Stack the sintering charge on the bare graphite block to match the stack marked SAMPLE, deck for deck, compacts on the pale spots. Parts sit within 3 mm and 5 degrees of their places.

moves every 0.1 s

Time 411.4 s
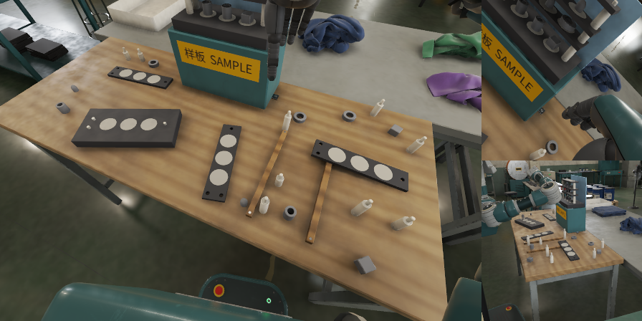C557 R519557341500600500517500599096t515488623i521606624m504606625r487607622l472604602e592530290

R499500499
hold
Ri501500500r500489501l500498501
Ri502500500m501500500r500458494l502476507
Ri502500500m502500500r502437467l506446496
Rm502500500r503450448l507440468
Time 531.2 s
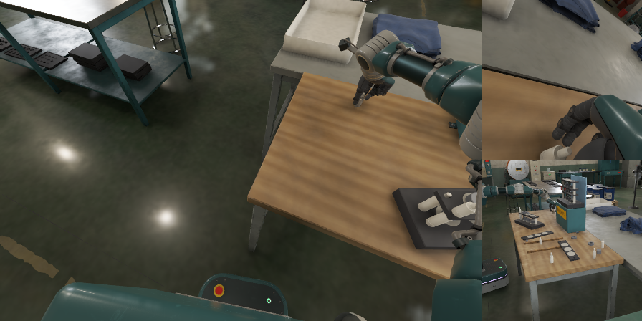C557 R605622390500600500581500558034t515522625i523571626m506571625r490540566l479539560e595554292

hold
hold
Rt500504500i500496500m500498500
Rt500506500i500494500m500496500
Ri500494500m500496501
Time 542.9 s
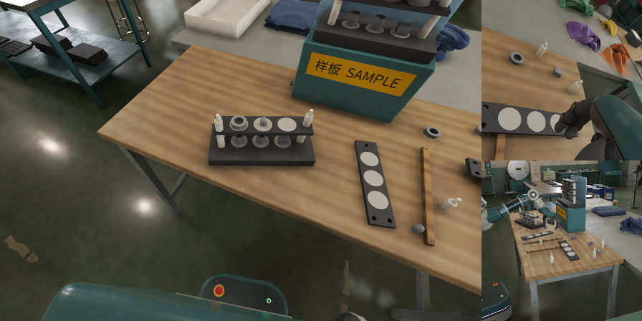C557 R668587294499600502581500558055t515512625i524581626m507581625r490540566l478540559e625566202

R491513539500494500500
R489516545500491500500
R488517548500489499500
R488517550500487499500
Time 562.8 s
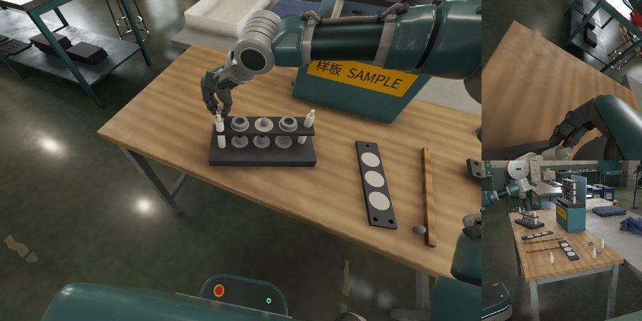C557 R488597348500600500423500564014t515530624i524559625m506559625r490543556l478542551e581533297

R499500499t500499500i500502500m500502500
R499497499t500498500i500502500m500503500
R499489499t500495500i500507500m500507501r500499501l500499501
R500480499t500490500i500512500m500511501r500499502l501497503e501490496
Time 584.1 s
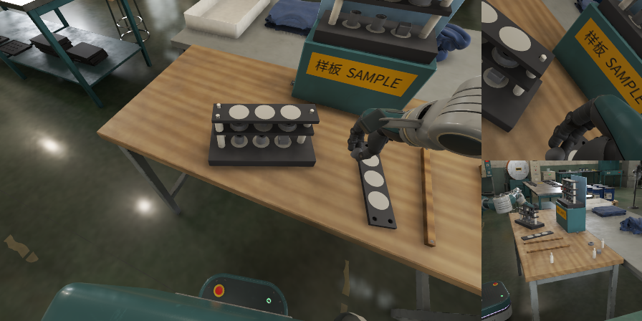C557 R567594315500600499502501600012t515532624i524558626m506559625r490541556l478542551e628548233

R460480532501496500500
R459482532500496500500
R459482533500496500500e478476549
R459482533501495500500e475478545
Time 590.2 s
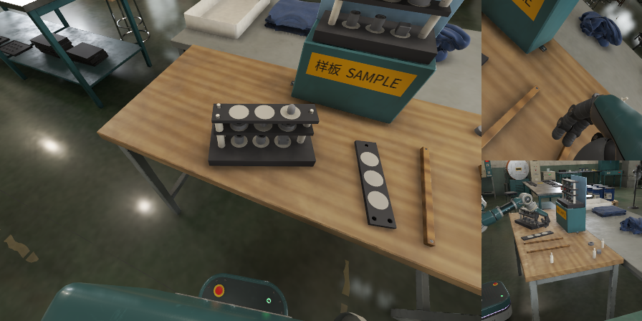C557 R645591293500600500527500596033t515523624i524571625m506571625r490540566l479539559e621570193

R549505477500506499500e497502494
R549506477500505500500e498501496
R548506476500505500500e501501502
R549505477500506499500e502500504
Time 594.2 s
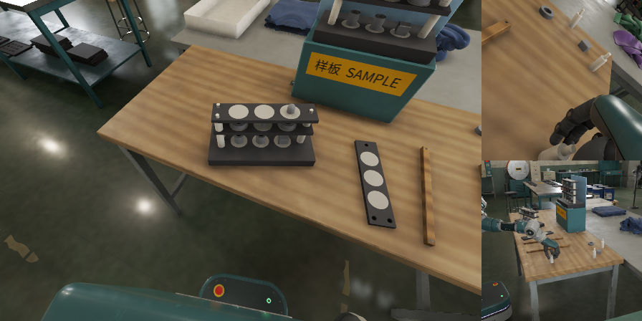C557 R700619267500600500542500591015t515531625i524562625m506561626r490540566l479539559e623568198

Rt500500499i500495500m500500499
Ri500495500
Rt500503499i499500500m500498499
Rt501509498i499499499m500495499r500500499
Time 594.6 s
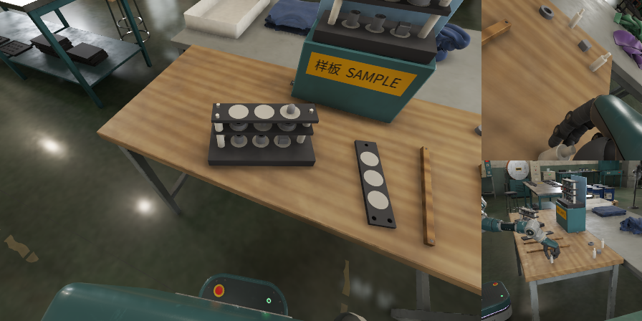C557 R700619267500600500542500591015t515530624i524560626m506560625r490540566l479539559e623568198

Rt501513497i499497498m500493498r500500497l501500498
Ri499495498
R497497499r500500497l501501497
R496489500r500500497e501502502
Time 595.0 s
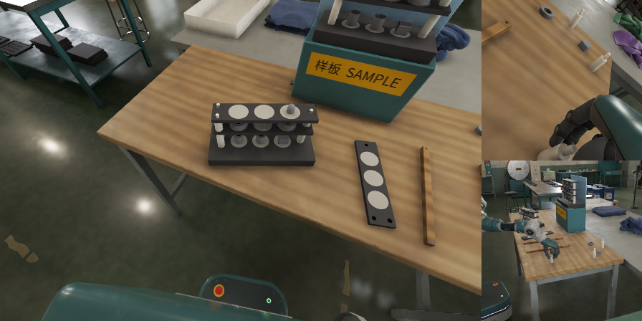C557 R699619267500600500542500591013t515532624i524560625m506560625r490540563l479539556e623568197

R493480502r500500497l501500497e500502500
R480473507e497504493
R465472512m500493497r500500497l500500498
R454474517500499500500t501512497l500500498
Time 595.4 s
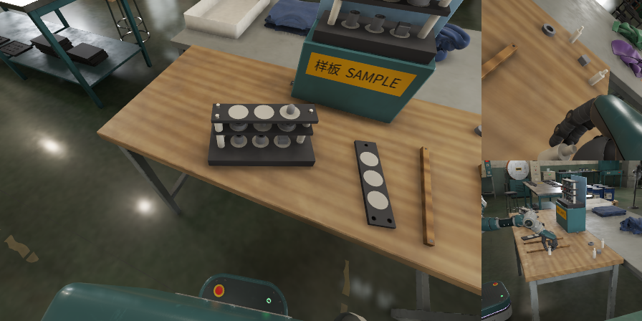C557 R690608271501600501542499591013t515532624i524560625m506560625r490540559l479539554e621571193

R449480519500498501500t501513496i499494498m500492496r500501497l500501498
R448485520500497501500t501514496m499491496e494505489
R447488520500496500500l500501499e495506492
R447488520500496500500r499501499l500501499e496504494
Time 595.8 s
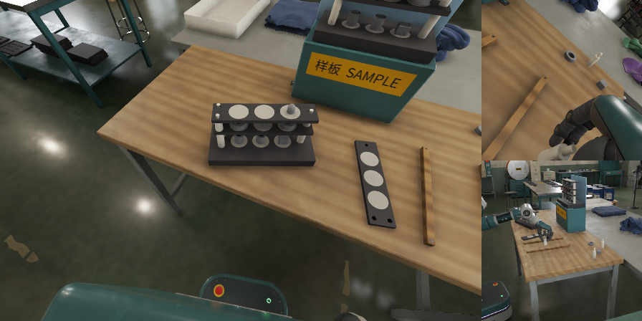C557 R668602279501600501537499593012t515532624i524559625m506559625r491541557l479540552e618573188

R446489520500496501500e498500496
R446490520500495501500e500500500
R447490520500495500500r500502499l500501499
R447489521500496500500
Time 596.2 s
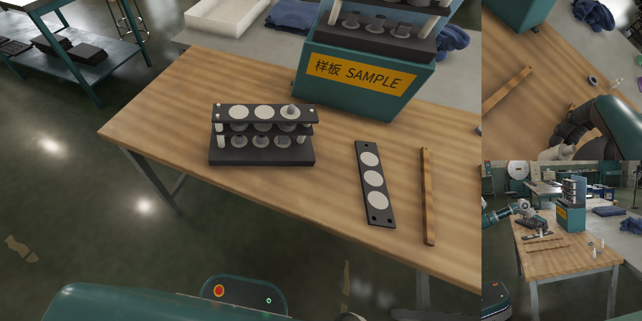C557 R646598288501600500531499595012t515532624i524559625m506559625r490542556l478541551e618573187

R447490521500496501500
R446490520500495501500e507494513
R447490520500495500500e508495515
R447489520500496500500e509493519
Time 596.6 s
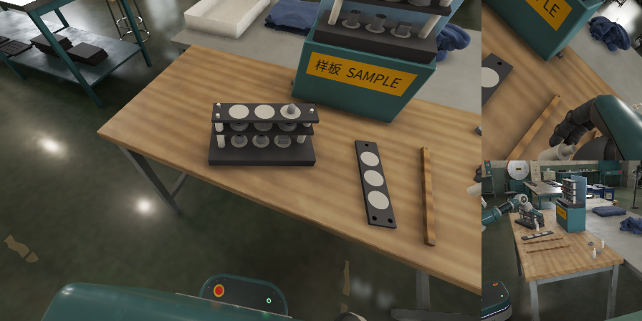C557 R624594296501600500525500597012t515532624i524559625m506559625r490543556l478542550e621570191

R447489520500496501500
R447490520500496501500
R447491520500496500500
R447490520500496500500
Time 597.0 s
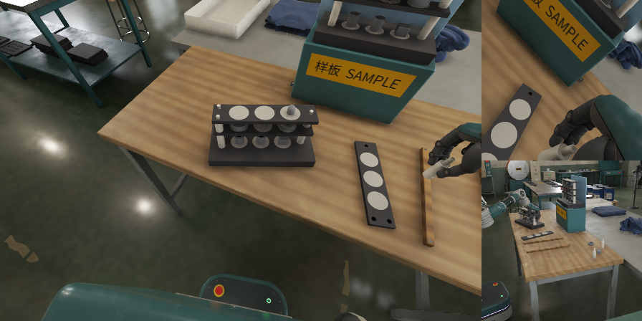C557 R602591305500600500520500598012t515532624i524559625m506559625r490543556l478542550e626563203

R447489520501495500500
R447489520501495500500
R447490520500496500500
R447490521500496500500
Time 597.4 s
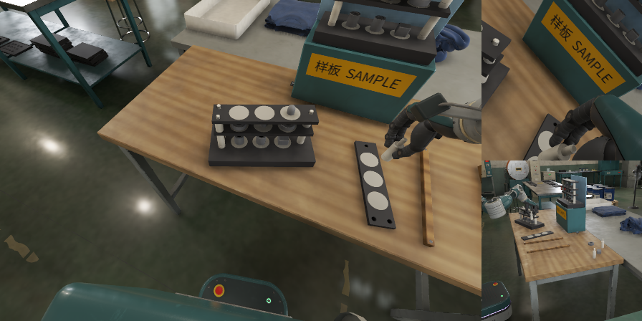C557 R580587313500600500513500599012t515532624i524559625m506559625r490543556l478542550e629553221

R447489520500496500500
R447489520500496500500e492471551
R447489520501496500500e486470551
R448489520501496500500t500514496e482473550
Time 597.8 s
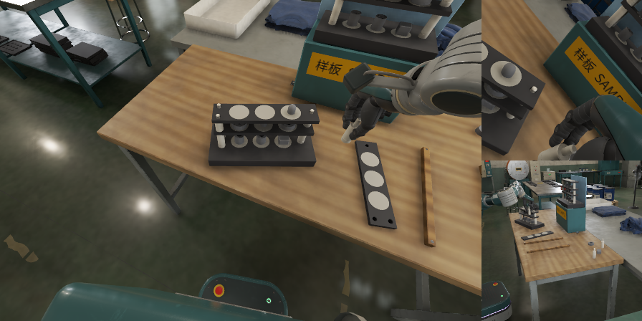C557 R558582321500600500507500600012t515532624i524559625m506559625r490543556l478542550e625539244

R447489520501495500500e477476550
R447490520500495500500e473477549
R447490520500496500500e469479547
R447490520501496501500e465482544
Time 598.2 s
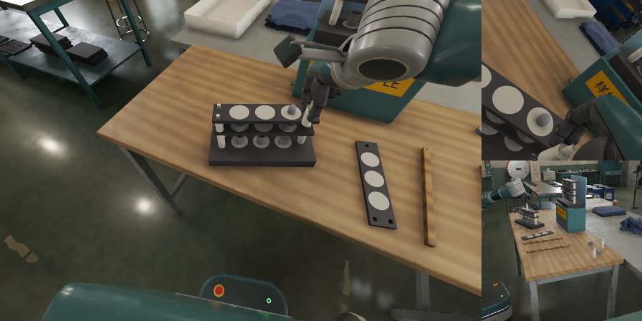C557 R536578330500600500501500600012t515532624i524559625m506559625r490543556l478542550e613529266

R447490520501496501500e464484540
R447490520500495500500e461486538
R447490520500496500500e459488535
R447491520501496500500e457491532
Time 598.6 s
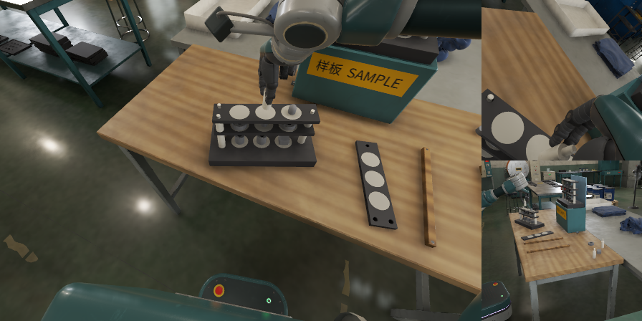C557 R514575338500600499495501600012t515532624i524559625m506559625r490543556l478542550e597522282

R447492520501497500500e456493530
R448494519501498500500e455495527
R451497518e456497523
R462503514e466501517
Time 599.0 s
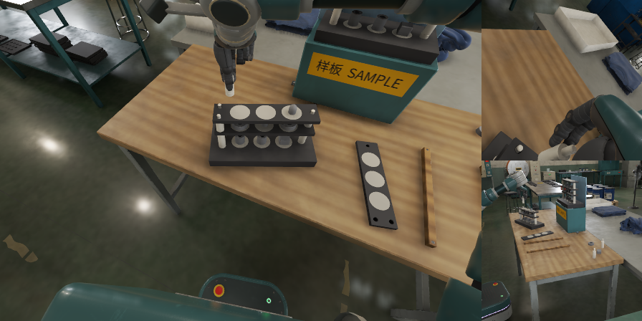C557 R493573346500600500492500600012t515532624i524559625m506559625r490543556l478542550e578520293

R474507509
R488506504
hold
hold
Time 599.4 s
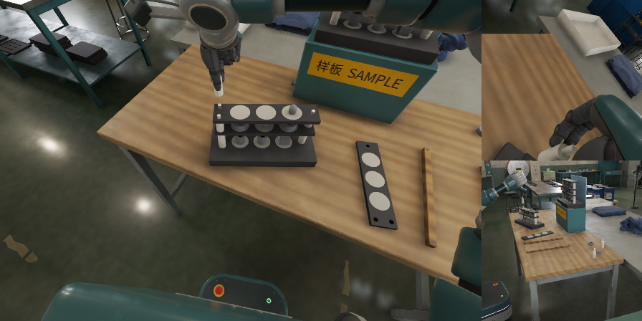C557 R489575348500600500492500600012t515532624i524559625m506559625r490543556l478542550e571521296

R499499499500499500500t499513496m500490496
hold
hold
hold
Rt499511497i499496499m499491496
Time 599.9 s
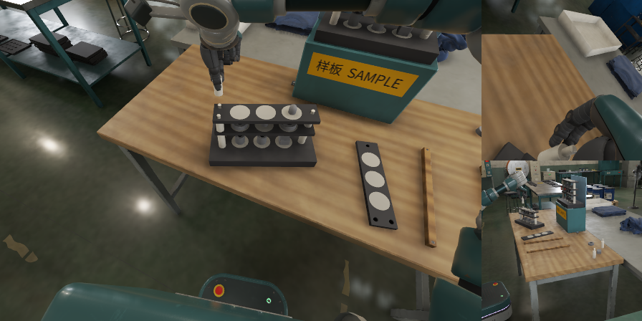C557 R489575348500600500491500600012t515532624i524559625m506559625r490543556l478542550e572521296

Rt499509497i500497499m499492496
R500500498
hold
R499500499i499498500
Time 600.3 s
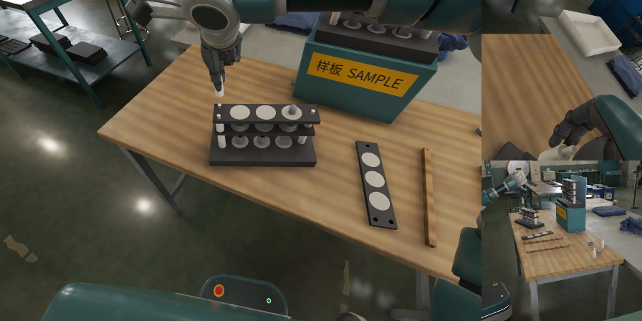C557 R489575347500600500491500600013t514531624i524559625m505559625r490543556l478542550e572521296

hold
hold
R498509498
R496517497
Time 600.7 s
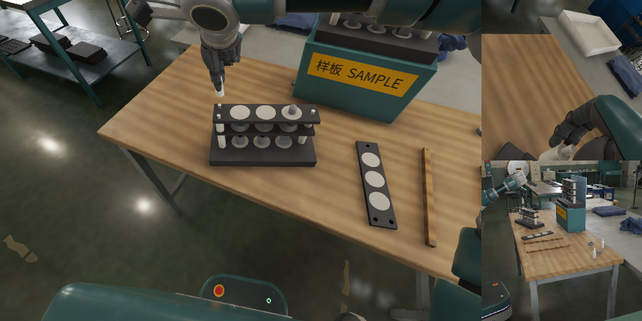C557 R489576348500600500491500600013t514531624i524559625m505559625r490543556l478542550e572521297

R496519498
R497515499
R498512498
R499510498
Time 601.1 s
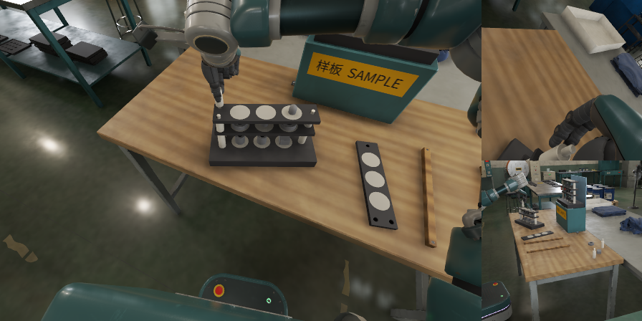C557 R488583347500600500491500600013t514531624i524559625m505559625r490543556l478542550e571525298

R499505499
hold
Rt500512497i500497498
Rt500510498i500498499
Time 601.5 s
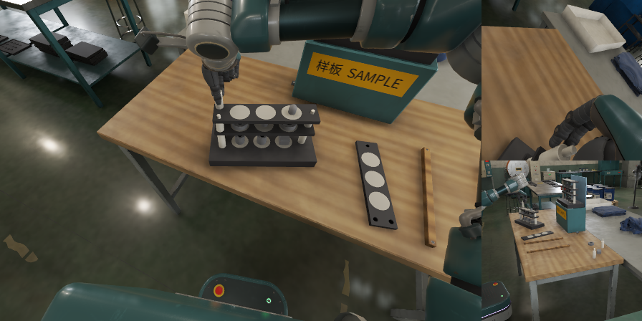C557 R488584347500600500491500600013t514531624i524559625m505559625r490543556l478542550e571525299

R499501499t500508499m500495498
Rt500503499i500499500m500498499
R499502499t500499500i500500501m500501500
Ri500501500m500501500
R499500499t500498500i499502500m500502500
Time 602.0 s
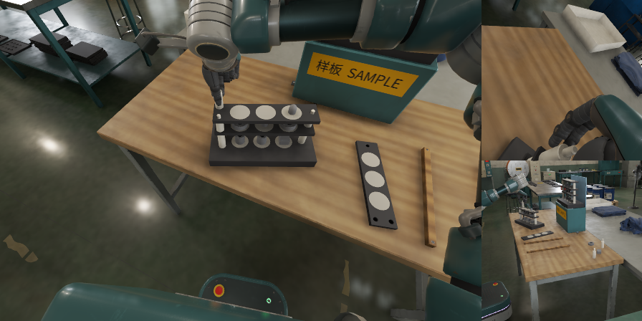C557 R488585347500600500491500600015t514530625i524559626m505560625r490543556l478542550e571526299

Rt500498500i499503500m500502500
R499497499t500494499i500508500m500507500r500499501l500499501
R499490499t501490500i500512500m500512500r500499502l501497503e499493497
R500482499t501486500i500516500m501516500r500498506l500499504
